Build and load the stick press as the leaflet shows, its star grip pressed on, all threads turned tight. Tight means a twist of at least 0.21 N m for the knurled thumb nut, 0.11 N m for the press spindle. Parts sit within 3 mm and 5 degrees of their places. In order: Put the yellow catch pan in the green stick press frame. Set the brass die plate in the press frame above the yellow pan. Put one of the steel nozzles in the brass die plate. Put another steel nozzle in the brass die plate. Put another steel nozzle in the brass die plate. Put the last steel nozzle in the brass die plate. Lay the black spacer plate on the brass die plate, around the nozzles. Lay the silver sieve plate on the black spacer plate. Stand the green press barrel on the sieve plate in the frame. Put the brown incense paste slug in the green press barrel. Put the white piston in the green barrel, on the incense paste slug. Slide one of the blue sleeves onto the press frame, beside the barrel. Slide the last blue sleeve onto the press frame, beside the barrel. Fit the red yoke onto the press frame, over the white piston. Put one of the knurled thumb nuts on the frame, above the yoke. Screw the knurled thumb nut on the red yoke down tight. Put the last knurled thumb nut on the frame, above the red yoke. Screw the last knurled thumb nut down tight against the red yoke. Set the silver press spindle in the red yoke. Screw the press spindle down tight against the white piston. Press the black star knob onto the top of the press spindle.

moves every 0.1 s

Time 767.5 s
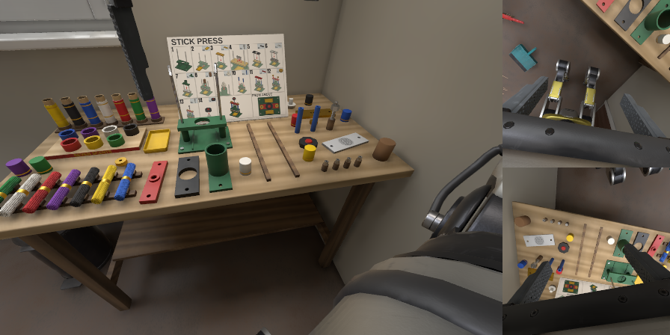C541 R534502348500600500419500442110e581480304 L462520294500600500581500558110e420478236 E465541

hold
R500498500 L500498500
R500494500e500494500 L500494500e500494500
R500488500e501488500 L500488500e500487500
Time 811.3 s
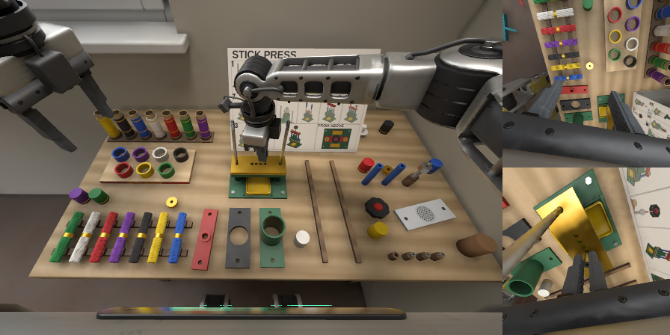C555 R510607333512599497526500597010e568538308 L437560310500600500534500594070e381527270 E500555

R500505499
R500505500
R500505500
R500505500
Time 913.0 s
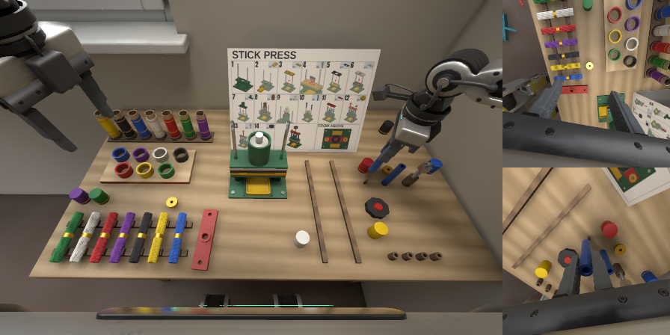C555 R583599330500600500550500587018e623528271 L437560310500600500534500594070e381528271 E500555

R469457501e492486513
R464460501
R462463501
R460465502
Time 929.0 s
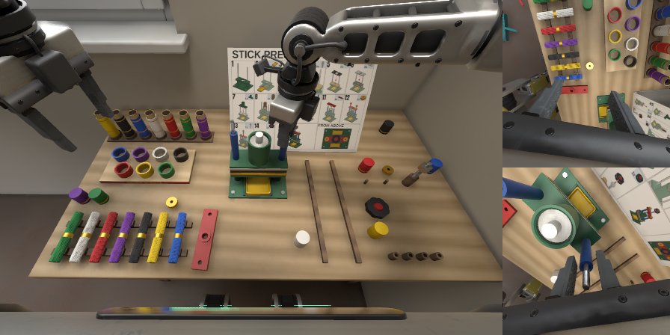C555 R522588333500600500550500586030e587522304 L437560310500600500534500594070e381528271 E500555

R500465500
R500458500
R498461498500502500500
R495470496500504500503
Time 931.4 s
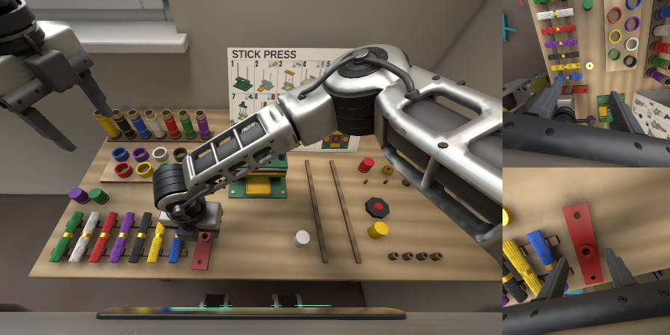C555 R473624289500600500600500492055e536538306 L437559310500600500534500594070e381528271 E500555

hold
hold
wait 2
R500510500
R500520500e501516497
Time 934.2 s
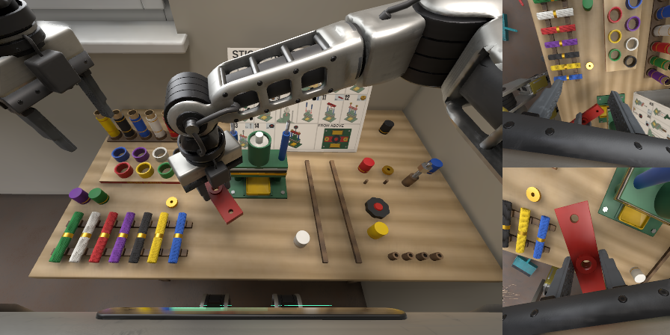C555 R484594304500600500579500562038e554522310 L437560310500600500534500594070e381528271 E500555

R520461526500471500500
R521462528501471500500
R522463530501471500500
R523464531500471500500
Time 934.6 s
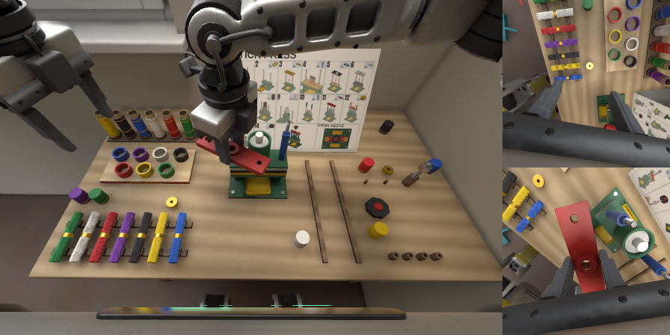C555 R494577316500600500544500590038e565515308 L437560310500600500534500594070e381528271 E500555

R524468532500474500500
R524475531500477500500
R521488526500481500500
R516500521501486500500
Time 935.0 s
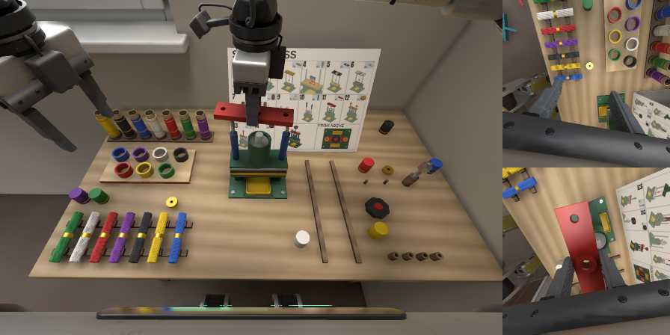C555 R504567329500600500510501599038e573513307 L436560310500600500534500594070e381528270 E500555

R509510512501491499500
R503514505500494500500
R500509501500497500500
hold
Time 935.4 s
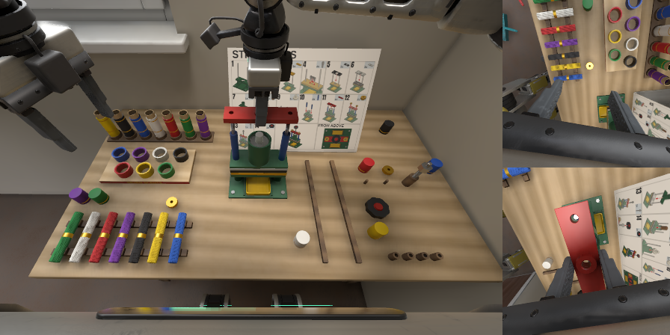C555 R506572333500600500500500600038e574516307 L437560310500600500534500594070e381528270 E500555

R500499499
hold
hold
R500500499
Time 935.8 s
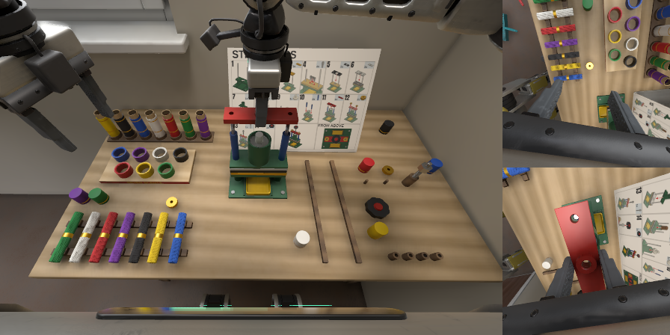C555 R506572333500600500500500600038e574516307 L437560310500600500534500594070e381528270 E500555

R500502499
R500504500
R500504500
R500503500
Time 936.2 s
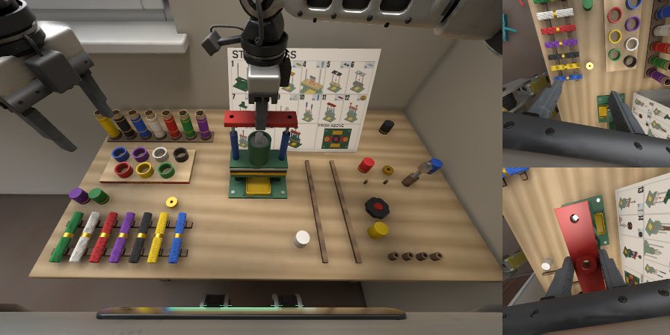C555 R506575332500600500501500600038e574517307 L437560310500600500534500594070e381528270 E500555

R500503500
R500503500
R500503500
hold
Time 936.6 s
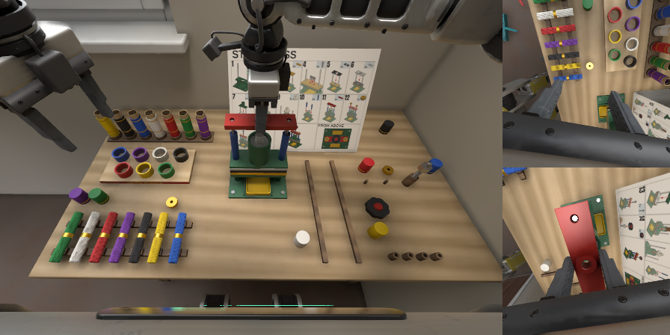C555 R506576333500600500500500600038e574518307 L437560310500600500534500594070e381528271 E500555

hold
hold
R500506499
R500513499
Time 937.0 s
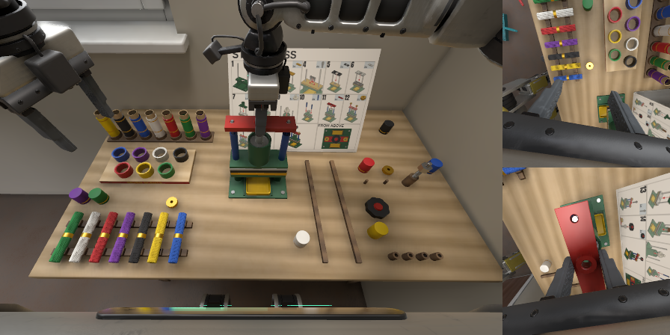C555 R506579333500600500500500600038e574519307 L437560310500600500534500594070e381528271 E500555

R500515500
R500512500
R500511500
hold
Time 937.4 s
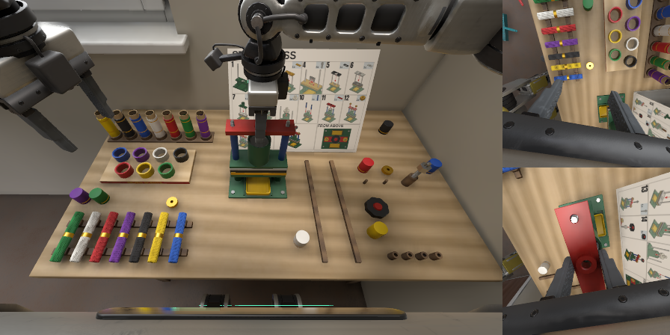C555 R506580333500600501500499600038e574520308 L437560310500600500534500594070e381528271 E500555

hold
hold
R500507500
R500503500
R500499500
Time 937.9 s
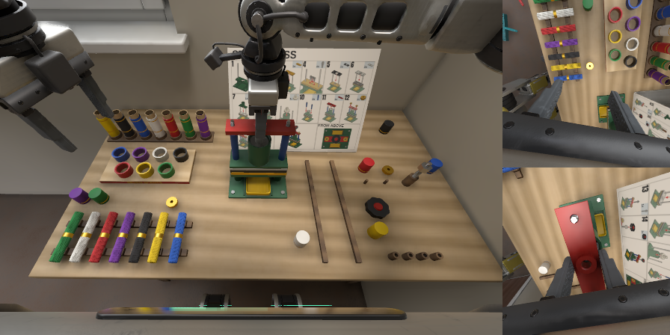C555 R506580333500600500500500600038e574520308 L436560310500600500534500594070e381528271 E500555

R500496500
R500495501
hold
hold
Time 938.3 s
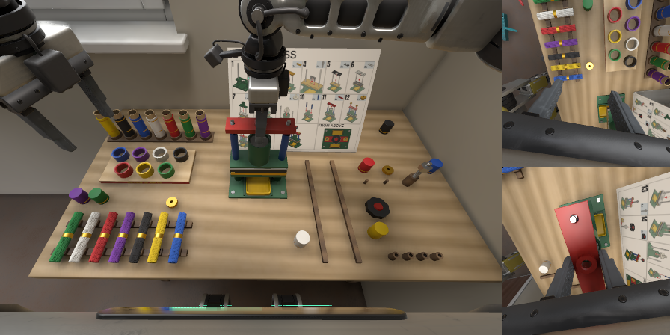C555 R506579333500600500501500600038e574520307 L437559310500600500534500594070e381528271 E500555

hold
R499499500
R499501500
R500503500
R500504500
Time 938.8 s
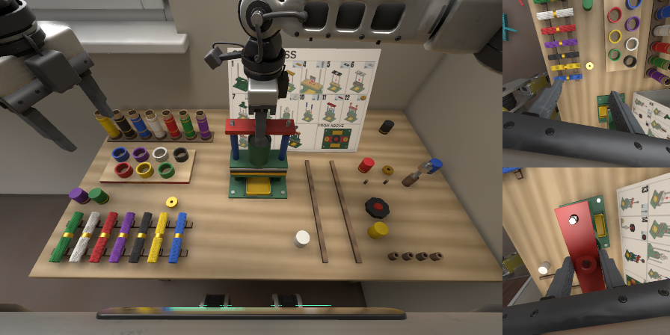C555 R506580333500600500500500600038e574520308 L437559310500600500534500594070e381528271 E500555

R500504499
R500506499
R501507500
R500503501
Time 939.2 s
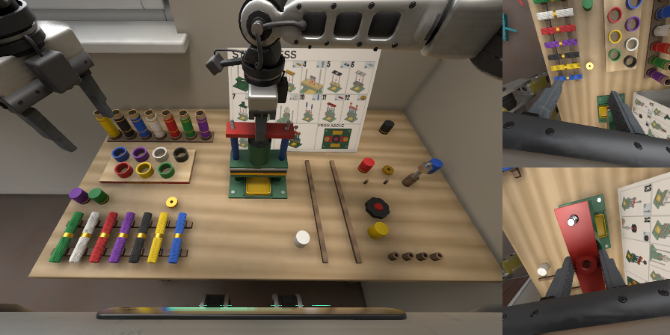C555 R506583333500600500500500600038e574521308 L437560310500600499534501594070e381528270 E500555

R500501500
R500500500500500500500
hold
hold
R500501500500500501513
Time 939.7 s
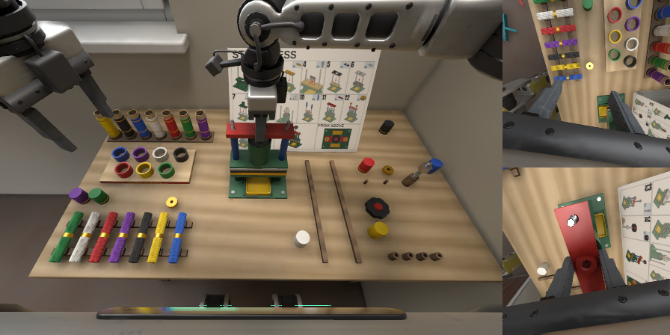C555 R506583333501600500500500600038e573521308 L437560310500600500534500594070e381528271 E500555

hold
hold
hold
R500499499e499496500
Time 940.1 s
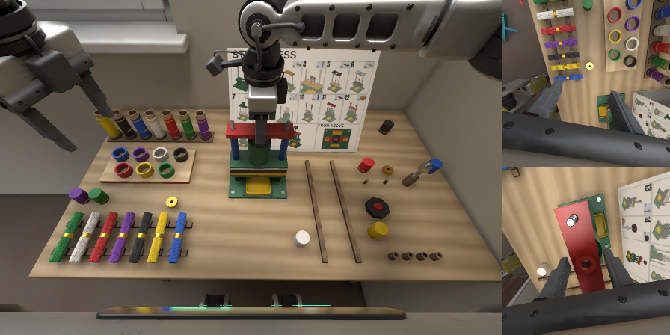C555 R506583333500600500500500600051e573522308 L437560310500600500534500594070e381528271 E500555

R501490499500499500500 L501502500500501500500
R504480498500498500503 L503505501500502500497
R516474494500497500500 L505518501500506500500
R529474489500495500503 L507533501500510500496
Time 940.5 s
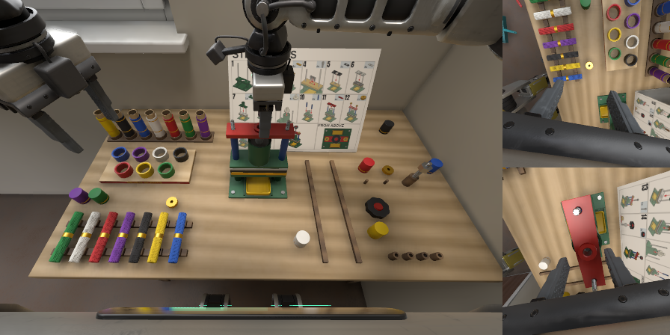C555 R510576332500600500498500600054e577517306 L438563310500600500538500592067e381529271 E500555

R539477486500493500500 L508543501500512500500
R545480483500493500504 L508547501500515500495
R548483482499492500500 L509549501500517500500
R548484482499492500503 L510549502500517500495
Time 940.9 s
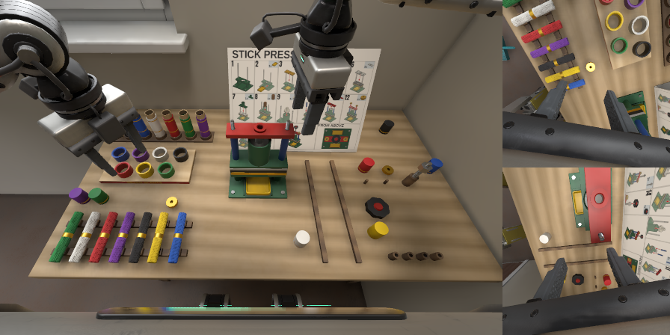C555 R529567325500600500486500599061e596514298 L441584311500600499558501582058e382536271 E500555

R548484482500492500500 L510548502500517500500
R548484482500491499503 L509548502500517500496e505516504
R548484482499492499500 L507549501501517499500e507514504
R547485482499493500500 L505548501501516499497
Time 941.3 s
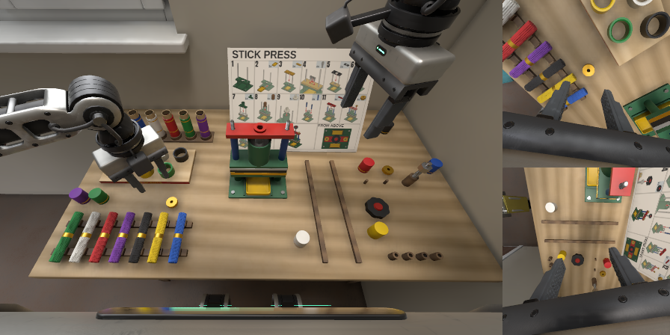C555 R550559317500600501474499597067e613514283 L445606312500600499577501564049e385544273 E500555

R543490484499494500500 L503543500500513500500
R536496487499495500503 L501537500500510500500
R524504492500496499500 L500528501500506500500
R513510495 L500519500500503500500
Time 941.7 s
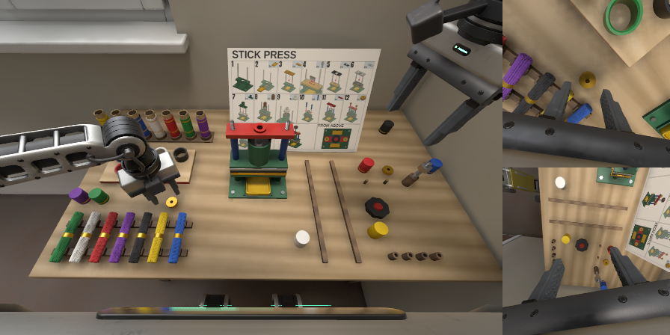C555 R565558311500600500466499594070e623517269 L446622312500600499586501551046e387550274 E500555

R505508498 L500509500
R501503500499499500500 L500502500
hold
R500500500500500500500
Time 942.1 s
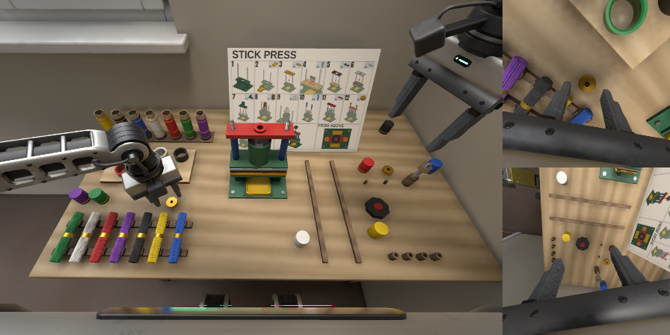C555 R567560310500600500465500594070e624518268 L446625312500600499587501550046e388551274 E500555

L500501500
L500508501501500500500
L500516502
L500519501
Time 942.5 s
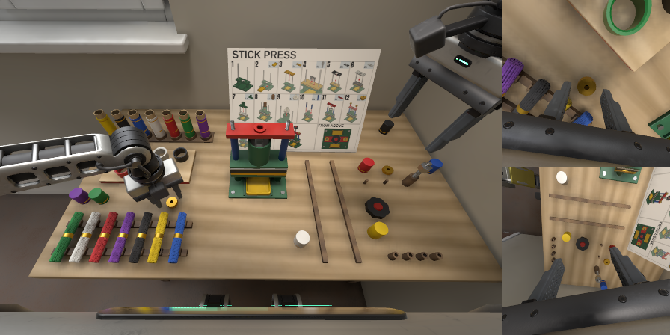C555 R567560310500600500465500594070e624518268 L446628312500600500587500550046e388553274 E500555

L500517500
L501510500
L500504500
hold
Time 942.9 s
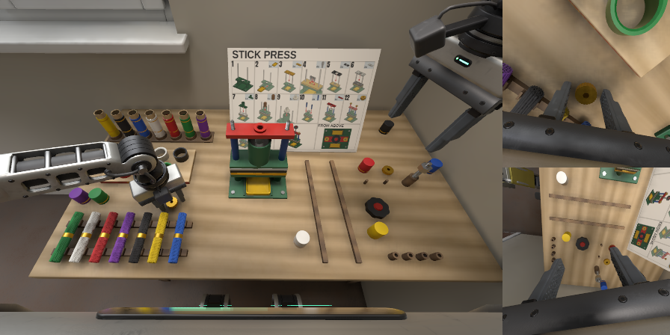C555 R567560310500600500465500594070e624518268 L446633312500600500587500550046e389555275 E500555

L500500500
L500500500500500500473
hold
hold
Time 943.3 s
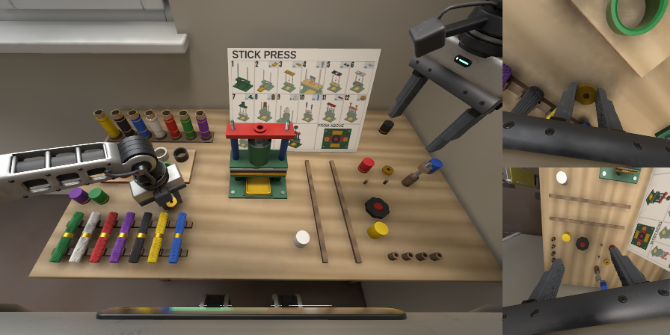C555 R567560310500600500465500594070e624518268 L446633312500600500587500550029e389555275 E500555

hold
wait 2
L500489500500499500500
L501477500500497500500
L505465501500493500500
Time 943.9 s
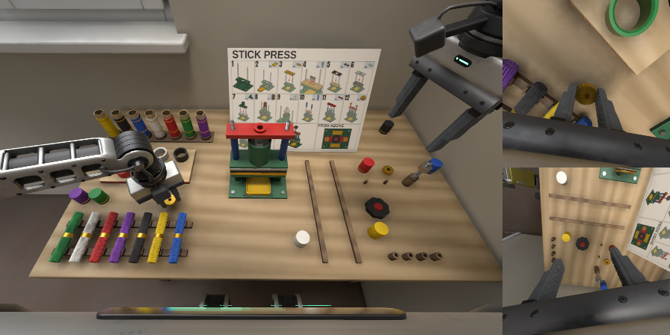C555 R567560310500600500465500594070e624518268 L446629312500600500586500551029e389553274 E500555

L509457503500490500500
L514453504500488500500
L519453505500486500500
L524455506499485500500
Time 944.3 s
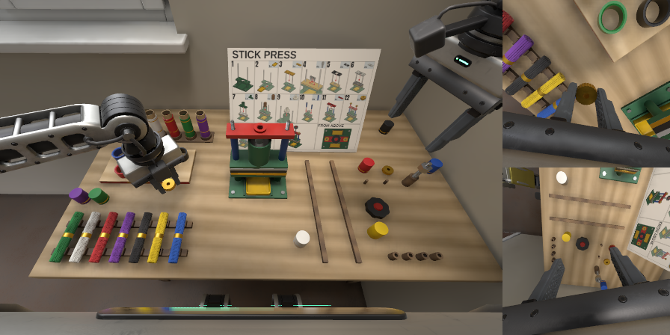C555 R567560310500600500465500594070e624518268 L452608314500600501575500566029e390548279 E500555

L527457507499485500500
L531459508500485500500e522487528
Re500496499 L534461509500484500500e526487529
L536464510500483500500
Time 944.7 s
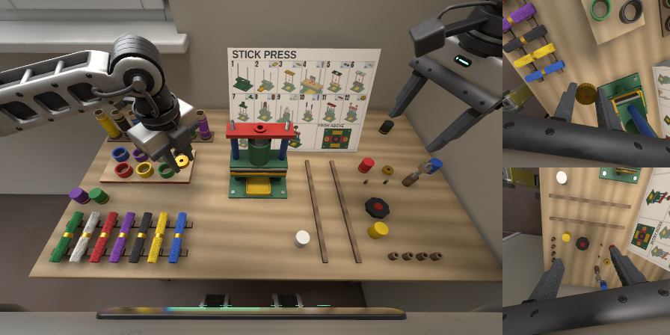C555 R567560310500600500465500594070e624517268 L466590317500600500557500582029e399543291 E500555

L538467510500483500500e533483528
L539469511500484500500e534476526
L541470511500484499500e537473523
L543473511501483499500e539471520
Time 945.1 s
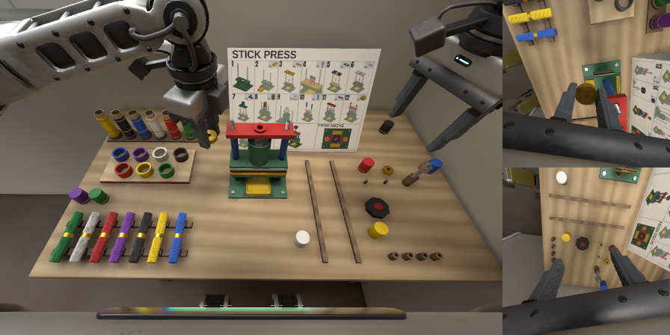C555 R567560310500600500465500594070e624517268 L483576322500600500534500594029e415534302 E500555

L544476512501484500500
L545478513500485500500
L546481513500485499500e545480509
L547488512500486499500e544477505
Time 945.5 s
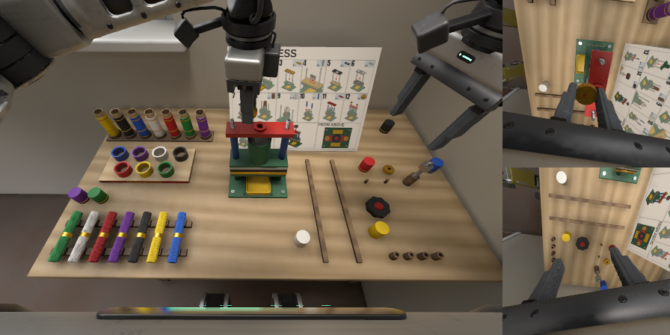C555 R567559310500600500465500594070e624517268 L503565328500600499511501599029e435523308 E500555

L545495512501488500500e545485502
L537505511501490500500e540500501
L527513508501492500500e527507499
L515517505500495499500e515509500
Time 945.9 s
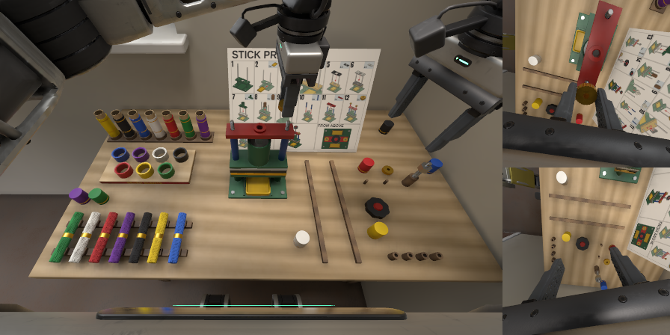C555 R567559310500600500465500594070e624517268 L520567332499600500494500600029e452521309 E500555

L506517502500497499500e503508500
L501510500
L500504500
hold
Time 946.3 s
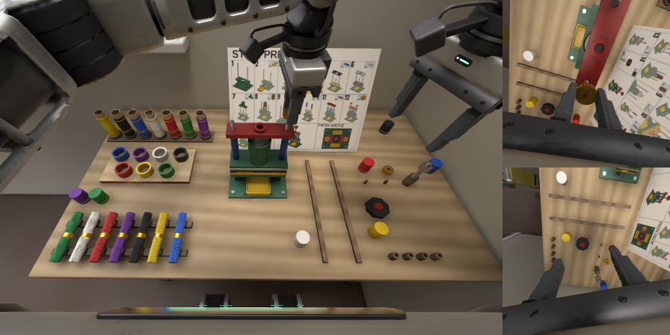C555 R567559310500600500465500594070e624517268 L521572333500600500492500600029e453523309 E500555

hold
hold
L500502500
L500504501
L500505501
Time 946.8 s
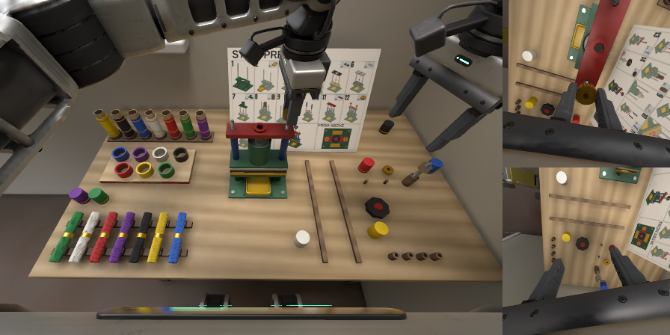C555 R567559310500600500465500594070e624517268 L521573333500600500492500600029e454524309 E500555

L500505500
L500505500
L500505500
L500506500
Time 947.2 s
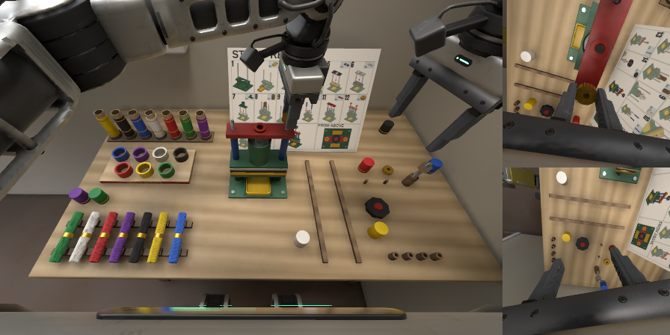C555 R567559310500600500465500594070e624517268 L521575333500600500492500600029e454525309 E500555

L500506500
L499505500
L499505500
L500505500
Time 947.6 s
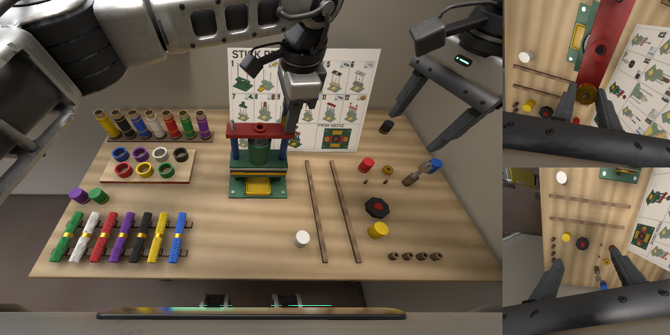C555 R567559310500600500465500594070e624517268 L521578333500600500492500600029e453526309 E500555

L500505500
L500505500
L500505501
L500500500
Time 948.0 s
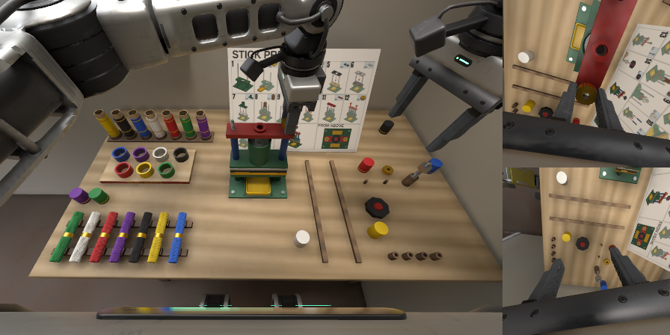C555 R567559310500600500465500594070e624517268 L521579333500600500492500600029e453527309 E500555

hold
hold
hold
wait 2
L500500501500523500500
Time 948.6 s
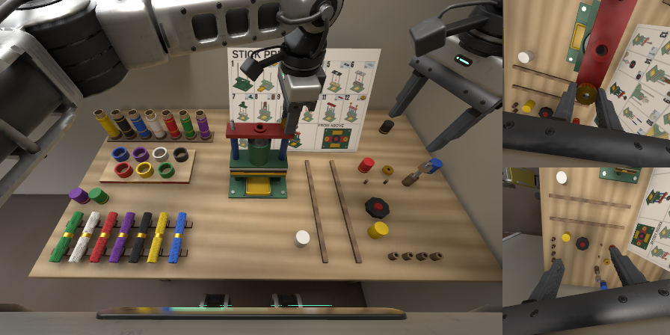C555 R567559310500600500465500594070e624517268 L521579333500600500492500600029e453527309 E500555

L500500501500546500500
L500500501501553500500
L500500501500553500500
L500500501500553500500
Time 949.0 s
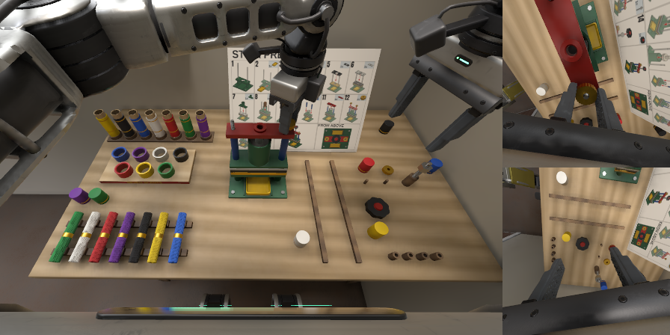C555 R567559310500600500465500594070e624517268 L521579333500600500562500579029e453527309 E500555

L500500501500554500500
L500500501500554500500
L500501501500554500500
L500501501500554500500
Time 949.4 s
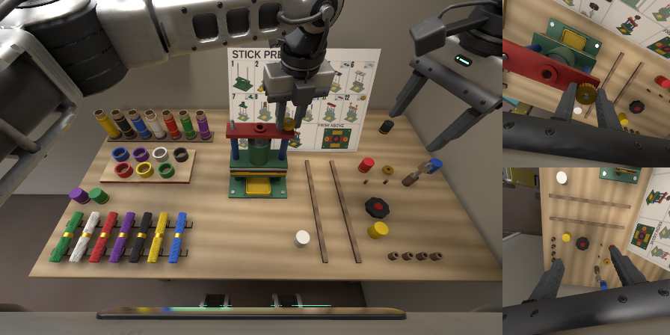C555 R567559310500600500465500594070e624517268 L521579333500600500600500508029e454527309 E500555

L500501501500554500500
L500501501500554500500
L500501501500550500500
L500501501500531500500
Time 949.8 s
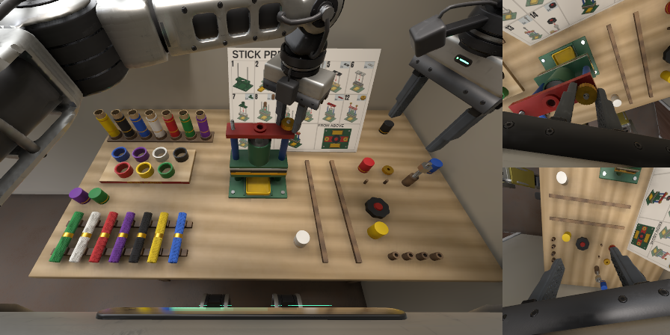C555 R567559310500600500465500594070e624517268 L522579333500600500575500434029e454526309 E500555

hold
hold
L499501501500500500500
hold
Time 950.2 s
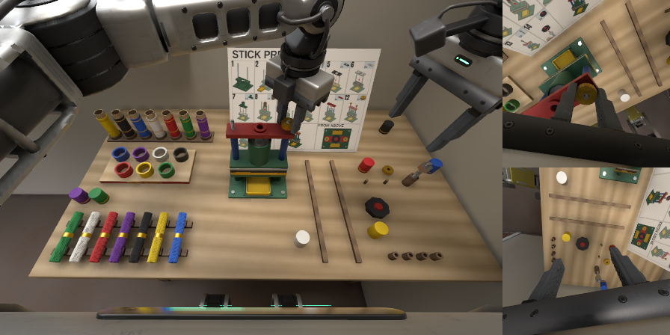C555 R567559310500600500465500594070e624517268 L521579333500600500568500427029e453526309 E500555

L499501501500496500510
L500501501500476500508
L500501500500455500500
L500500499500447500500
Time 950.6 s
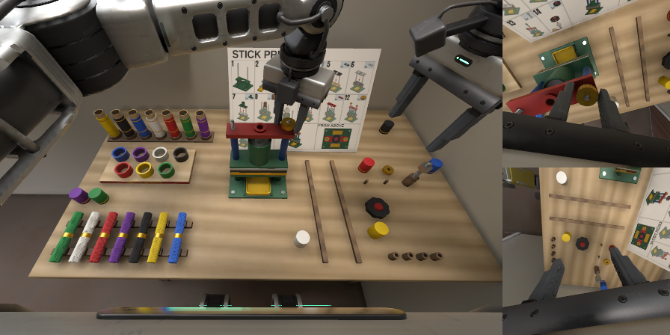C555 R567559310500600500465500594070e624517268 L521579333500600500589500455037e453526309 E500555

L500500499500446500500
L500500500500445500500
L500500500500445500500
L500500500500445500500
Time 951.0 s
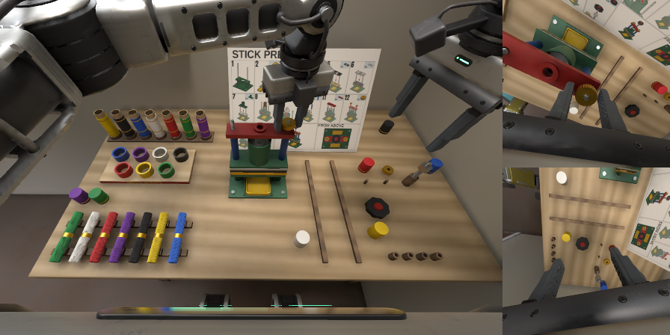C555 R567559310500600500465500594070e624517268 L521579333500600500593500536037e453526309 E500555

L500500500500445500500
L500500500500446500500
L500500500500446500500
L500500500501445500500
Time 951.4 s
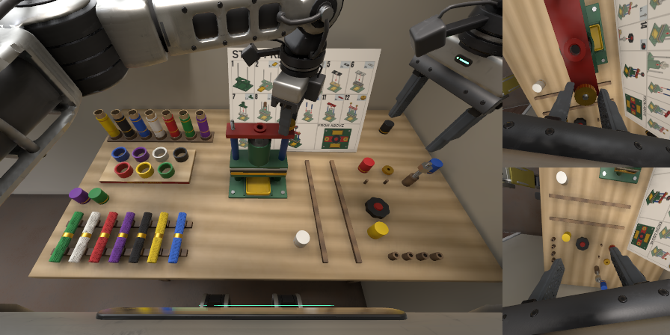C555 R567559310500600500465500594070e624517268 L521579333500600500536500593037e453526309 E500555

L500500500501445500500
L500500500500445500500
L500500500500445500500
L500500500500445500500e499504500
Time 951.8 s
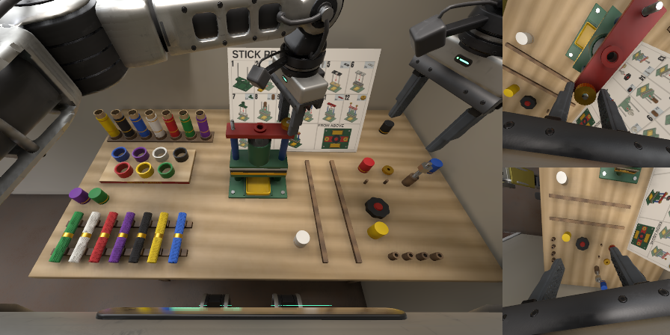C555 R567559310500600500465500594070e624517268 L521579333500600500454500589037e453526309 E500555

L500500500500445500500
L500500500500445500500
L501499500501446500500
L500500500501446500500
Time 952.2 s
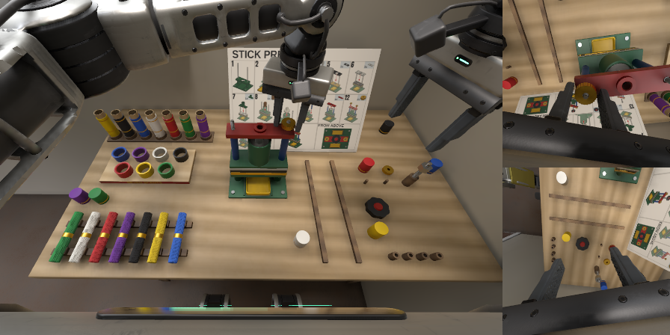C555 R567559310500600500465500594070e624517268 L521579333500600500403500526037e454527309 E500555

L500500500500445500500
L500500500500445499500
L500500500500445500500
L500500500500445500500
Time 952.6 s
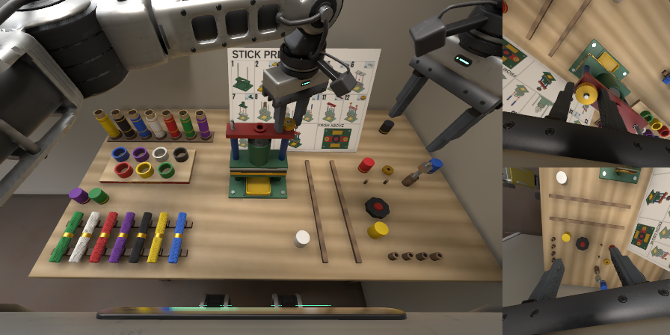C555 R567559310500600500465500594070e624517268 L521579333500600500416500445037e453527309 E500555

L500500500500453500481
L500500500500492500500
L500500500500533500500
L500500500500551500500
